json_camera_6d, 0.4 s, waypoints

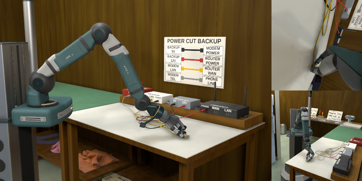R 216 201 1389, 57 68 -47, 66 -4 75, 1, tips 16 35 125, 16 57 126, 7 44 68. Base. Camera 453, -1 -98 -17
{"arm": {"position": [0.216, 0.201, 1.389], "rotation": [-0.486, 0.737, 0.471, 0.661, -0.043, 0.749], "gripper": 0.001, "thumb": [0.016, 0.035, 0.125], "index": [0.016, 0.057, 0.126], "middle": [0.007, 0.044, 0.068]}, "base": [0.000, 0.000, 0.000]}

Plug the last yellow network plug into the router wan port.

{"arm": {"position": [0.215, 0.202, 1.389], "rotation": [-0.469, 0.775, 0.425, 0.641, -0.032, 0.766], "gripper": 0.000, "thumb": [0.016, 0.040, 0.124], "index": [0.017, 0.052, 0.124], "middle": [0.007, 0.044, 0.068]}, "base": [0.000, 0.000, 0.000]}
